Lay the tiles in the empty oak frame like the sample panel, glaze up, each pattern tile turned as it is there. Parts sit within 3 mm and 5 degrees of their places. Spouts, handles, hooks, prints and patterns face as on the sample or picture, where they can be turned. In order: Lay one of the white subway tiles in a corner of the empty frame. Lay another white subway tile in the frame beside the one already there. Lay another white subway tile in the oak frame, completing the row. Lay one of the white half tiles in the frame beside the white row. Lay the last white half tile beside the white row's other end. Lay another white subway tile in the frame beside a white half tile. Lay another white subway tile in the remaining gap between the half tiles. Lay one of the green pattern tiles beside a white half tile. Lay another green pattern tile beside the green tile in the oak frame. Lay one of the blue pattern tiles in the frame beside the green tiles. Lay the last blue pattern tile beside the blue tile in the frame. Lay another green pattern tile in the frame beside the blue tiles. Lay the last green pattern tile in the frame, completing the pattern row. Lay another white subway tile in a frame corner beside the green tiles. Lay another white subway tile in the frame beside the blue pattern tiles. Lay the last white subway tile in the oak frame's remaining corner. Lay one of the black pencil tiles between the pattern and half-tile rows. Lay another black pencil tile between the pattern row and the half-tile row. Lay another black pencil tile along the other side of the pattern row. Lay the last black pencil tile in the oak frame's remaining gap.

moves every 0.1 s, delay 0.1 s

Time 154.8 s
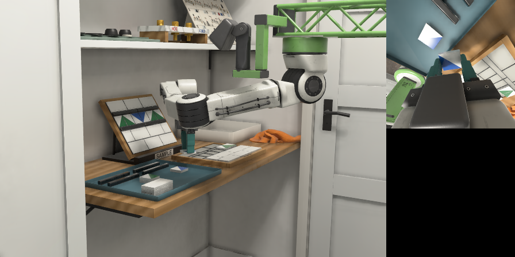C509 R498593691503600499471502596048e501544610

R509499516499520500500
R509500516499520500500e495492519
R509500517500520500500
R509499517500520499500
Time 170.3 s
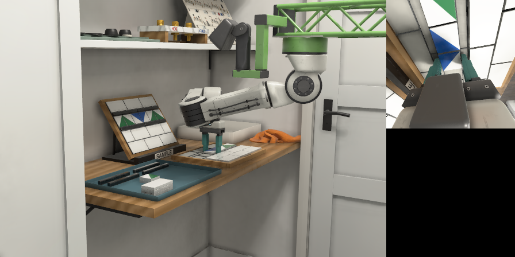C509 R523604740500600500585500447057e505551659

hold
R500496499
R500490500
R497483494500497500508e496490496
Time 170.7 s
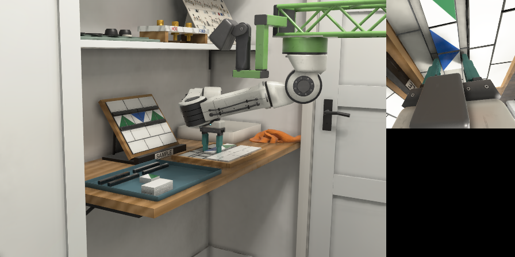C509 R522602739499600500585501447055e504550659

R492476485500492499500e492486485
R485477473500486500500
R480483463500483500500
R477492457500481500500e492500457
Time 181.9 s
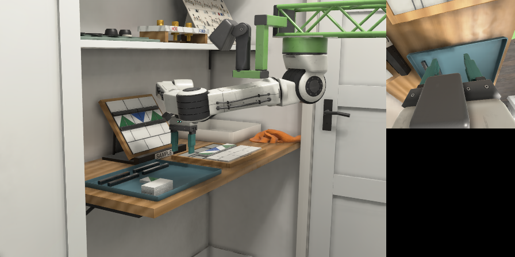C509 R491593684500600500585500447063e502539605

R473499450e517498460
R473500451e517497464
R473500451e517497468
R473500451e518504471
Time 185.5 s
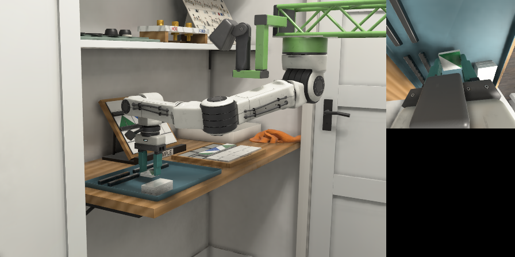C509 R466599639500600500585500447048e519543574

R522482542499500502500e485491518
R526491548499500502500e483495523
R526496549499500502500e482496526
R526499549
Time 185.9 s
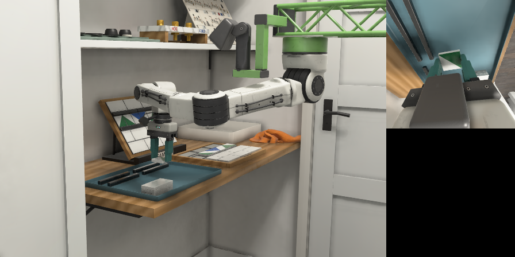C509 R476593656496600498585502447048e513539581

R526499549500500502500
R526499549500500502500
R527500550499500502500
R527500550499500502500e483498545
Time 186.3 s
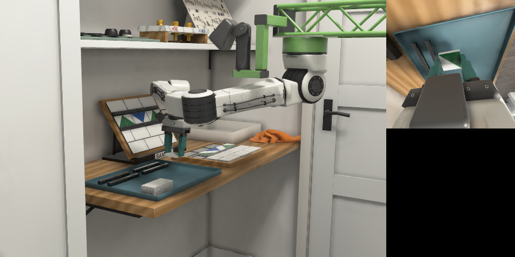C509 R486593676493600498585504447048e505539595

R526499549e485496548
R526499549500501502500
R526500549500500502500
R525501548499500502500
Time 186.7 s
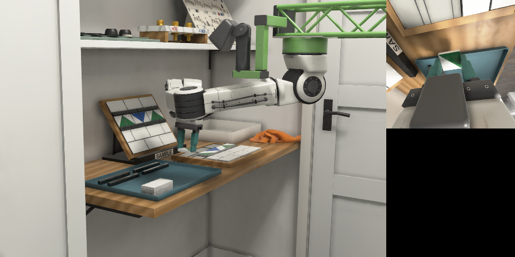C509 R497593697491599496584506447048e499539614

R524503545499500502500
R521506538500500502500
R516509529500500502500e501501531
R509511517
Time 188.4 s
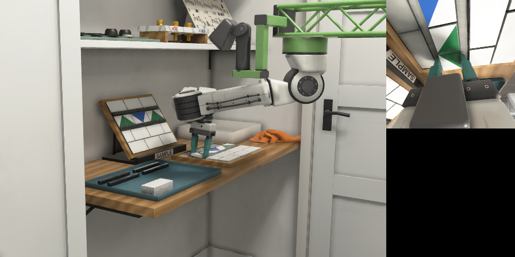C509 R509602717489599496584507447048e499544639

R499503500504500492500
hold
hold
R501500500500500500500
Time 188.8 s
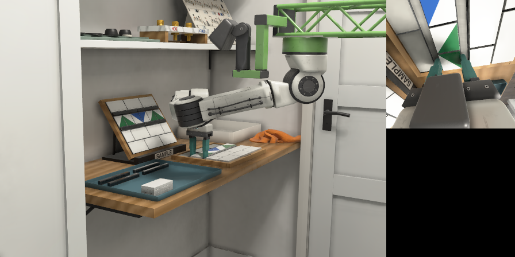C509 R509603717500600500585500447048e499548635

hold
hold
R500500501500500500510
R500500500500500500507
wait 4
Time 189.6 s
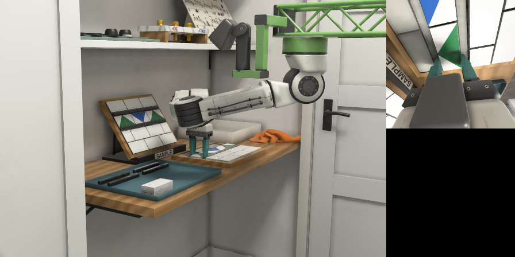C509 R509603717500600500585500447051e499548635

hold
hold
R500496500
R501491500
R499483494500500500508
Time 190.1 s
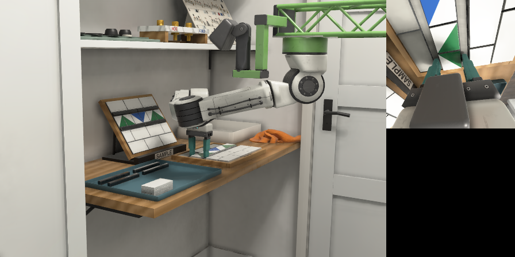C509 R509603717500600500585500447055e499548635

R495476483
R490476470e497485470
R486483458
R485491450
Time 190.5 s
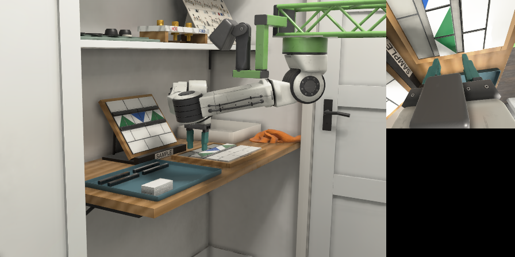C509 R506594709500600500585501447056e498544629

R484496447
R484499448e511498449
R483500448
R484500448
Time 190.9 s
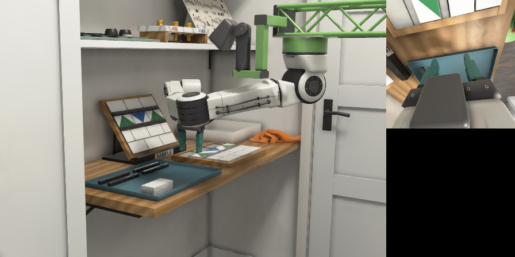C509 R499593687500600500585501447063e501543608

R484500447
R484500447
R483499448e523495458
R483499448e524493461
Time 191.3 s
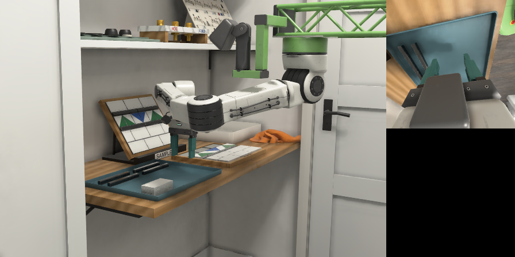C509 R492593665500600500585500447063e510543587

R483499448499501500500
R484500447
R484500447
R484500448
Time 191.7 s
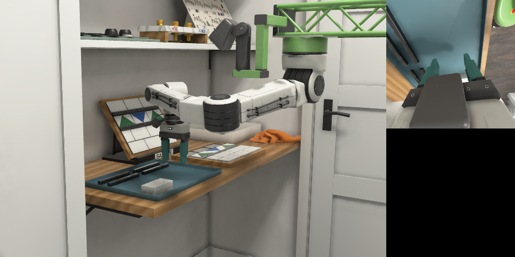C509 R485593644500600500584500446063e520541572

R483500448e525495475
R483500449e524493477
R484500450
R486501455
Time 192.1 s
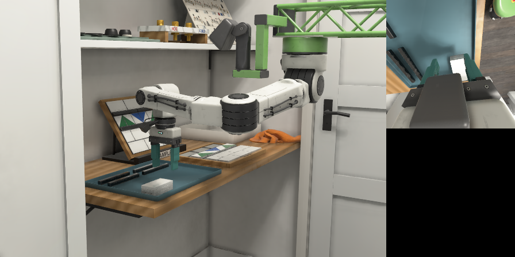C509 R478593622500600500584500446063e531540561

R489501462
R492503474
R496506487
R498506496
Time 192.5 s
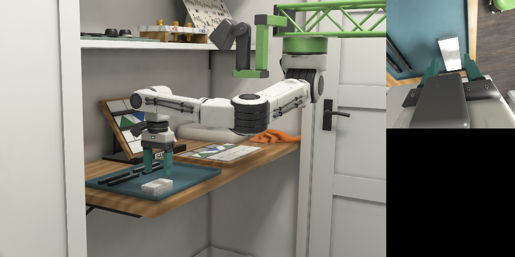C509 R474594608500600500584500446063e538540556

R500503499
hold
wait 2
R500505500
R500511500500499500500
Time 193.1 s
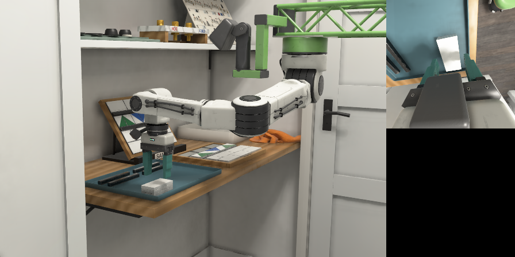C509 R474595608500600500584500446063e538540556

R500514500
R500512500
R500508500e501503500
R500505500e500499500
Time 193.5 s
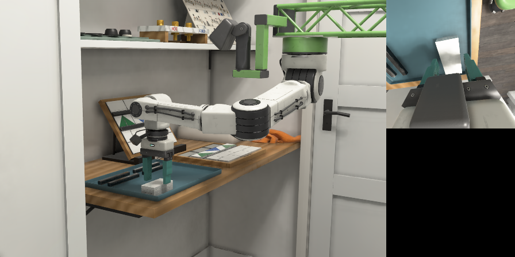C509 R474600608500600500585500447063e538543556

hold
R500501500
hold
R500500500500500500460
R500499500500500500460
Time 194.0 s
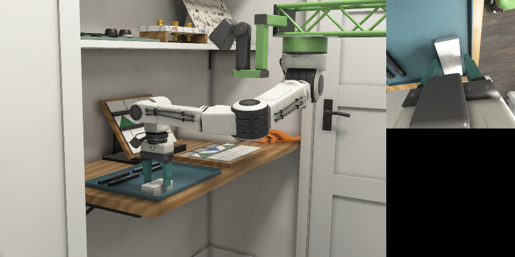C509 R474602608500600500585500447063e538543556

R501499500500500500460
hold
R500500500500500500460
R500500500500500500490
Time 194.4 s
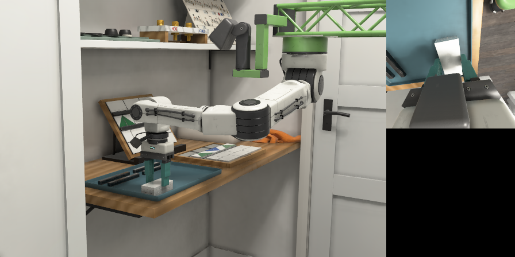C509 R474601608500600500585500447048e538543556

R500496500500500500490
R500490500500500500490
R502484508
R507480522
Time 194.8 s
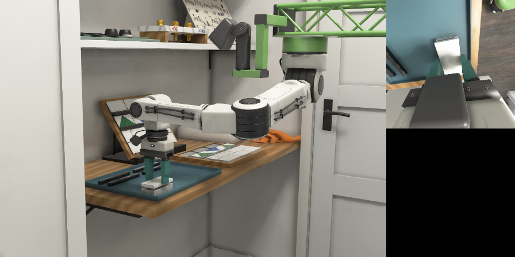C509 R474599608500600500585500447048e538542556

R511482536
R514487546e479495515
R516494551499500499500e475496519
R517498553
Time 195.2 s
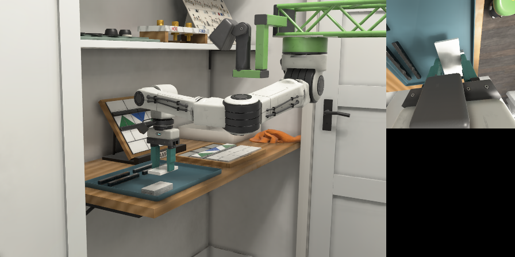C509 R478593623500600499585500447048e533540560

R517499554
R516500554500500499500
R516500553
R516500553499500499500e471500537
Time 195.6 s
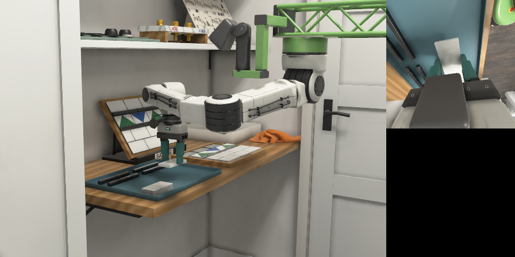C509 R485593646501600498585498447048e521541570

R516499553e472498539
R516499553e474500542
R517499553500500500500e476501545
R517499554
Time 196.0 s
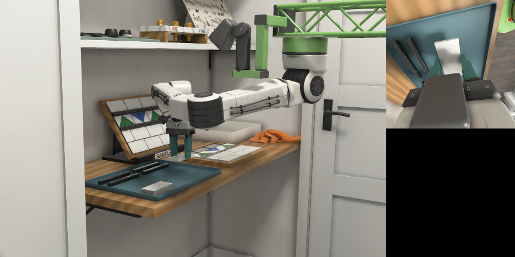C509 R493593670502600497585497447048e507541592

R516500554499500500500
R516500553
R516499553500500499500
R517499553500500499500e489497552
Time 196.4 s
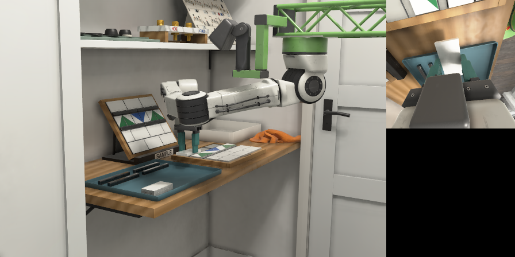C509 R499593690502600495585496447048e501542608

R517500553
R517499553
R516499553500500500500
R516499553
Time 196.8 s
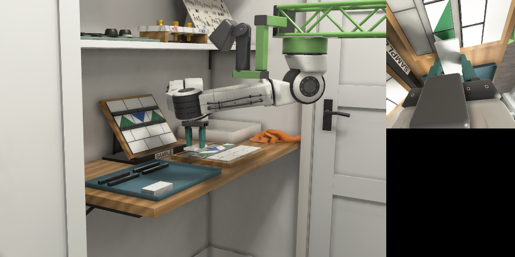C509 R506593712503600495585495447048e498541630

R516500553499500500500e506495555
R516499554e509492554
R516499554500500500500
R517499553
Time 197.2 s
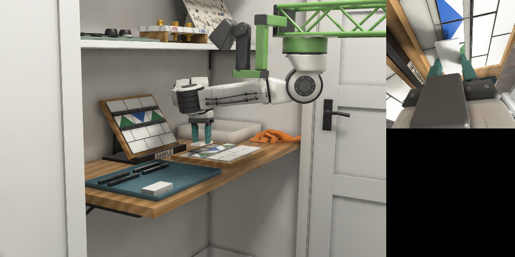C509 R513593737503600493585494447048e502539659

R517499553500500499500
R516499553
R516501552500500500500e527492551
R515502551
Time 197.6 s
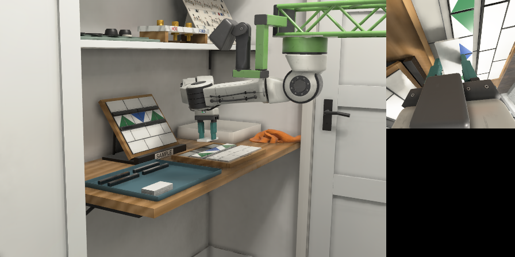C509 R519593756505600493585492447048e509538676

R513504546500500500500
R511508537
R507510524
R502511512
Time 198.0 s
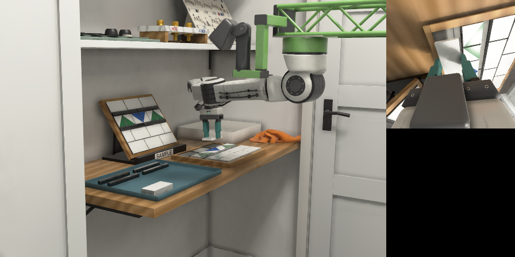C509 R525595774505600492585491448048e522536695

R499508503
hold
R500500499
hold
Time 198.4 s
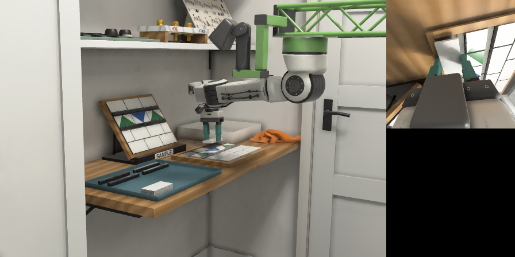C509 R525598776505600492585492447048e525538698

hold
R500505500
R500509500
R500510500
R500506500
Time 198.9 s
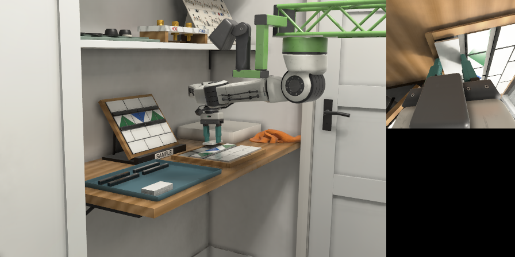C509 R525601776505600492585492448048e525539698

R500503502
R500501504
R500501503502501502500
R500502502505500503500
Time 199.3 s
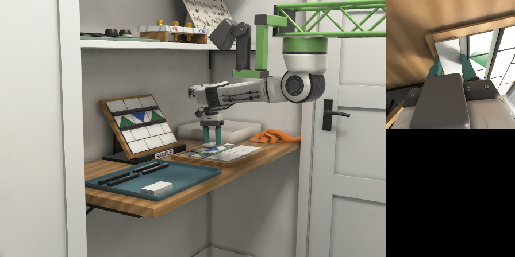C509 R525602776505600492584492447048e526540698

R500503501506500504500
R500503500505500503500
R500502500503500502500
hold
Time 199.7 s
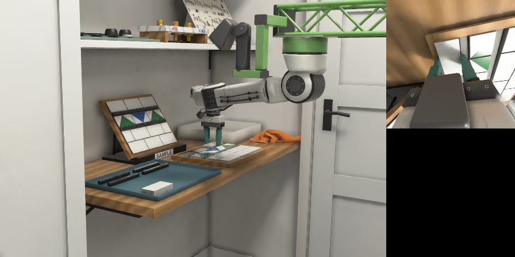C509 R525603776500600499585500447048e523541695

hold
R500501501501500500510
R500501501501500500507
hold
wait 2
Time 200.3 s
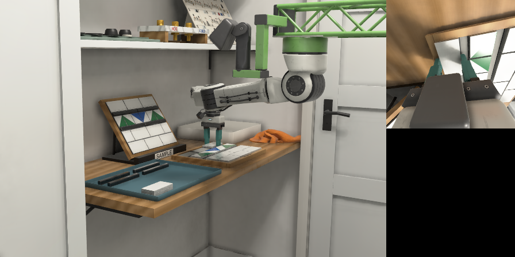C509 R525604776500600500585500447055e522541694

R501500500
R501498499
R500493500
R499487498500500500508e497491500
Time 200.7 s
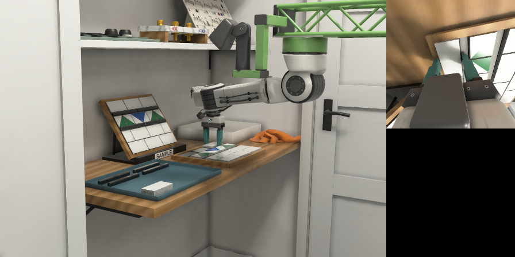C509 R525603776500600500585500447055e522541694

R496480487e487488488
R492477473e477490475
R488481459e470495462
R486489451e469499454
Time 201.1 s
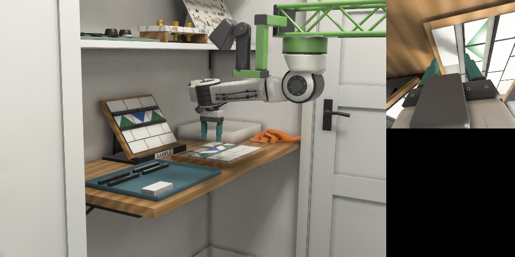C509 R523595769500600500585501447063e517538689

R484495446
R484499446
R483500446
R483500446e483504449
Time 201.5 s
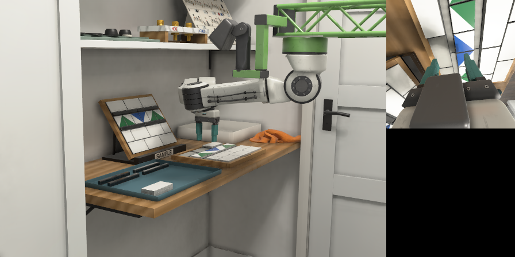C509 R516594747499600501585501447063e505538668

R484500446e486502448
R484500446e489501446
R484500446
R484500446
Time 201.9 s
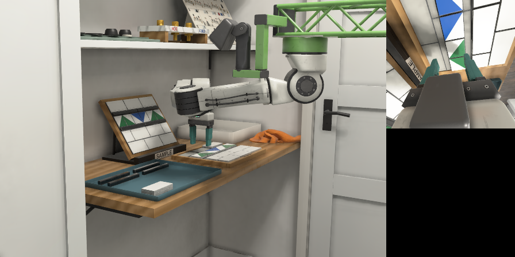C509 R509594725499600501585501447063e499540646

R484500446
R484500446e502499445
R484499446
R484499446
